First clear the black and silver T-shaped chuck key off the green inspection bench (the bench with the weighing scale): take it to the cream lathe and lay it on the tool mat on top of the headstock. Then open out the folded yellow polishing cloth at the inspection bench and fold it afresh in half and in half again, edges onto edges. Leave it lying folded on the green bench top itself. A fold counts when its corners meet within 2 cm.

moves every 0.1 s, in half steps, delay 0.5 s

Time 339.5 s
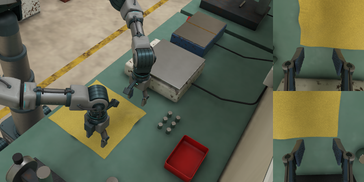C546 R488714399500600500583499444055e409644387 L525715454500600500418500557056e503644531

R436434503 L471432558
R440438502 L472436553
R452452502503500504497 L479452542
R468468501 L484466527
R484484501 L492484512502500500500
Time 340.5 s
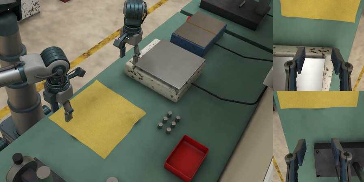C546 R460685401500600500583500444049e387634370 L514685479500600499418501557051e506631559

hold
hold
hold
hold
hold
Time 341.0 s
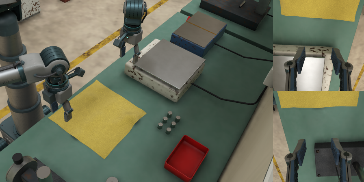C546 R460685401500600500583500444049e386633370 L514685479501600500418500557051e506631559

L498498498
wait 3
R501512506 L493510497
R506528511 L490528491
R511554518 L485556484500498500500e499520480
R516574526 L482576477
R519588531500498500500 L477588473500498500500
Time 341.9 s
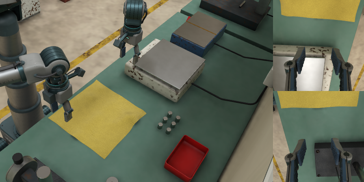C546 R460685401500600500583500444049e386633370 L514685479500600500418500557051e506631559

R522592533500498500503 L477592471
R522594533500498498503 L477594471498498500500
R519592531 L477594473
R517584528 L478586477
R514574524 L482576479
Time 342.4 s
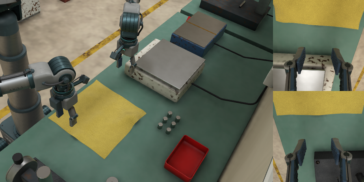C546 R464699405500600500583500444049e390638373 L511699475500600501417500556051e506635555

R509556517 L487558486500498500500
R503540508e513514518 L493540493
R500522502 L496520499
R496512501 L496510501498500498500
R496506501500500500500
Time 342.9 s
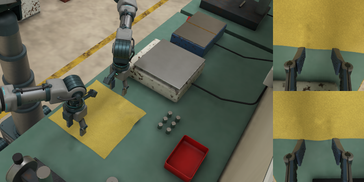C546 R470726413500600500583500445052e398653384 L505727467500600500416500555051e501650545

R496506501 L498504500
R498506500500500500497
R496506501500500500496
R496506501500500502509
hold
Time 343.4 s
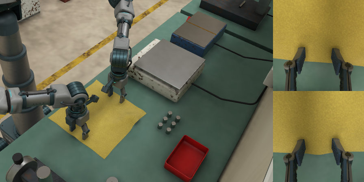C546 R471732414500600500584500445053e400655386 L504733466500600500416500554051e500653543

hold
hold
R498504498500500500496 L498502500500500500497
R498502500500500500492 L498502500500500500504
R496502499 L500502502500500500505
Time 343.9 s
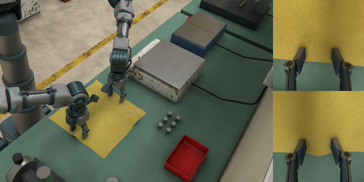C546 R471732415500600500584500445052e400655386 L504733466500600500416500554052e500653543

R496504499500500500497 L500502502500500500505
hold
R496504499500500500497 L498502500500500500507
L498502502
R496504499500500500496 L500502502500500500506
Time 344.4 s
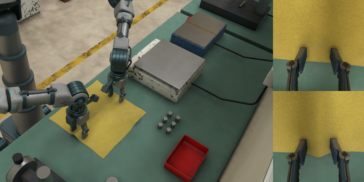C546 R471731415500600500584500445045e400655386 L504732466499600500416500554045e500653543

R498502498
R498502498500502500496 L498502500500500498506
hold
R496504499500500500495 L500502502500500500495
R496502499
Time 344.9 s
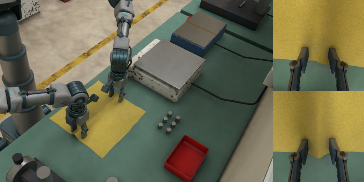C546 R471731415500600500584500446037e400655386 L504732466499600500416500554037e500653543

R496502499500500502494 L500502500500500500494
hold
R498502498500500500490 L498502502500500500490
L498502502
R496502501500500500493 L498502500500500500493
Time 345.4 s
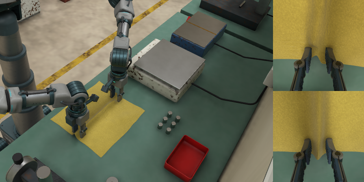C546 R471731415501600500584500446027e400655386 L504732466499600500416500555027e500653543

R496502501
R496502499500500500495 L498502502
hold
R498502500
L498502500
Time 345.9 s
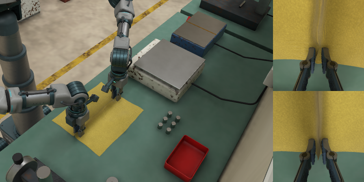C546 R471731414500600500584500446009e400655386 L504732466499600500416500555009e500653543

hold
hold
L498502502
hold
hold
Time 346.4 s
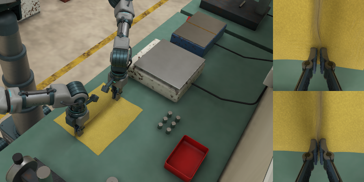C546 R471731414500600500584500446002e400655386 L504732466499600500416500555005e500653543

L498500502502500500510
L501500504502500500521
L500500502
L498500502500498500515
hold
L500502502500500500513
hold
L498502500500500500509
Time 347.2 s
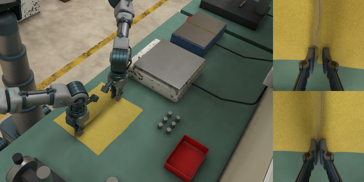C546 R471731414500600500584500446002e400655386 L504732466500600500416500555026e500653543

hold
L498500502
L500496502
L500490502
L500478502e508486501
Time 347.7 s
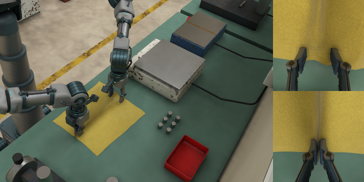C546 R471731414500600500584500446002e400655386 L504732466500600500416500554049e500653543

L501466504
R496502501 L501462508
L504464510
L505472507
L503480504
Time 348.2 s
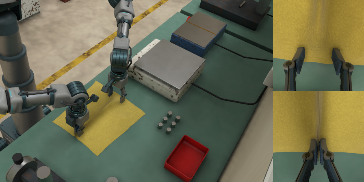C546 R471731414500600500584500446002e400655386 L504732467500600500416500554054e500653543

hold
L498494502
hold
hold
L497508496
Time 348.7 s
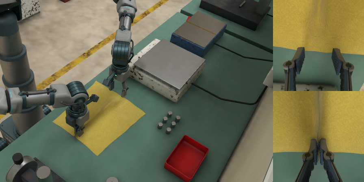C546 R471731415500600500584500446002e400655386 L505724468500600500416500554054e502648546

L497520492500502500500
L496530490
L496534490500502498500
L497532494500502498500
L500524498
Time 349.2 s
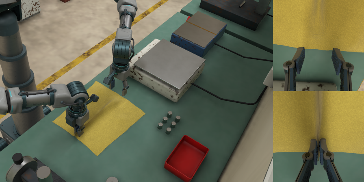C546 R471731415500600500584500446002e400655386 L506724468500600500416500554054e502649546

L498514498
L498508500
L498506500500500500497
L498506500500500500509
hold
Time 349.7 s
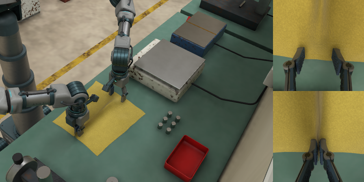C546 R471731415500600500584500446002e400655386 L505732467500600500417500556054e500653543

hold
hold
hold
hold
hold
